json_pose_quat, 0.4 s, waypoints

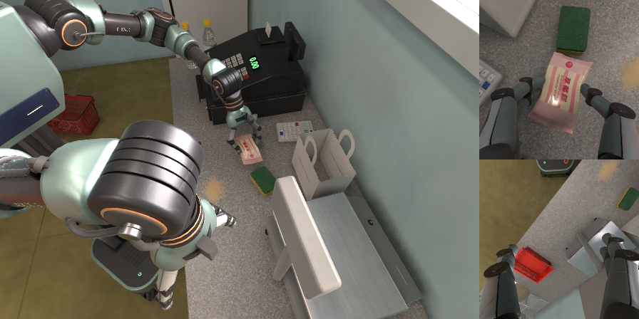R 647 18 1295, 0 0 -100, 0 100 0, 126, tips 0 -75 146, 12 74 147, -12 74 147. L 468 450 987, 42 -13 -90, -36 -93 -4, 55, tips 0 41 146, 12 -29 147, -12 -33 147. Camera 762 -25 1698, -33 47 -82, 84 55 -2
{"right": {"position": [0.647, 0.018, 1.295], "rotation": [0.001, 0.000, -1.000, 0.001], "gripper": 0.126, "thumb": [0.000, -0.075, 0.146], "index": [0.012, 0.074, 0.147], "middle": [-0.012, 0.074, 0.147]}, "left": {"position": [0.468, 0.450, 0.987], "rotation": [0.023, 0.958, -0.181, 0.223], "gripper": 0.055, "thumb": [0.000, 0.041, 0.146], "index": [0.012, -0.029, 0.147], "middle": [-0.012, -0.033, 0.147]}}

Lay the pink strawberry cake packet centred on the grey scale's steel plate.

{"right": {"position": [0.648, 0.018, 1.295]}, "left": {"position": [0.507, 0.430, 1.029], "rotation": [0.024, 0.958, -0.181, 0.221], "gripper": 0.051, "thumb": [0.000, 0.039, 0.145], "middle": [-0.012, -0.030, 0.146]}}
